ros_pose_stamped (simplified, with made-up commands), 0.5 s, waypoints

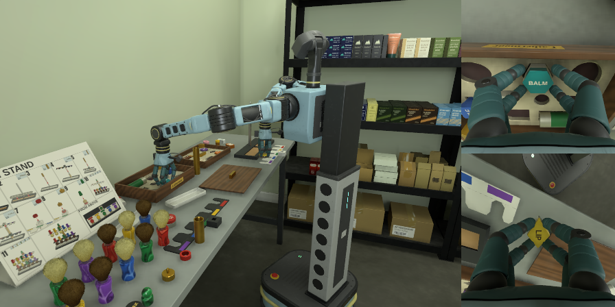R 262 84 77, 0 0 -100, -77 64 0, 8, tips 19 -11 131, 19 13 131, -19 13 131, -19 -13 131. L 395 598 39, 0 0 -100, -41 91 0, 37, tips 19 26 131, 19 -26 131, -19 -26 131, -19 27 131. Base. Camera -701 1247 553, 69 -66 -30, -69 -72 -1
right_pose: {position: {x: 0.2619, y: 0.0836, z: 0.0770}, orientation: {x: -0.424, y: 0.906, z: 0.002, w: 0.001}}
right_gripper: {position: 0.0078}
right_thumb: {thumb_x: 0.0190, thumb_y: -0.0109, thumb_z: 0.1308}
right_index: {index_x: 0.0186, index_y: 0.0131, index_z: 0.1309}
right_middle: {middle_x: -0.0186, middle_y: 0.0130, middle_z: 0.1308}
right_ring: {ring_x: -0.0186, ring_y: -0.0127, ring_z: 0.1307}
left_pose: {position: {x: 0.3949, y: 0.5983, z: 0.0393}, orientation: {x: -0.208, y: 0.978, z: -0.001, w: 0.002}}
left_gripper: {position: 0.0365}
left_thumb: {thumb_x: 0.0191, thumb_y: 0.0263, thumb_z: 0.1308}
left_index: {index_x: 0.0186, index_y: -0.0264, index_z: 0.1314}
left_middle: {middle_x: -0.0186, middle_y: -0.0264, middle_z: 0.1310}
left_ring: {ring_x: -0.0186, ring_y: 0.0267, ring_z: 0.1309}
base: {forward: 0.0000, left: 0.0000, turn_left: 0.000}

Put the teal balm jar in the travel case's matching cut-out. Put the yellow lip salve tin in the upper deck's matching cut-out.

right_pose: {position: {x: 0.2619, y: 0.0838, z: 0.0771}, orientation: {x: -0.424, y: 0.906, z: 0.002, w: 0.001}}
right_gripper: {position: 0.0000}
right_thumb: {thumb_x: 0.0190, thumb_y: -0.0012, thumb_z: 0.1269}
right_index: {index_x: 0.0196, index_y: -0.0029, index_z: 0.1239}
right_middle: {middle_x: -0.0176, middle_y: -0.0021, middle_z: 0.1238}
right_ring: {ring_x: -0.0176, ring_y: 0.0022, ring_z: 0.1238}
left_pose: {position: {x: 0.3999, y: 0.5795, z: 0.1041}, orientation: {x: -0.164, y: 0.986, z: -0.001, w: 0.002}}
left_gripper: {position: 0.0387}
left_thumb: {thumb_x: 0.0191, thumb_y: 0.0276, thumb_z: 0.1308}
left_index: {index_x: 0.0186, index_y: -0.0272, index_z: 0.1313}
left_middle: {middle_x: -0.0186, middle_y: -0.0268, middle_z: 0.1310}
base: {forward: 0.0001, left: 0.0003, turn_left: 0.000}
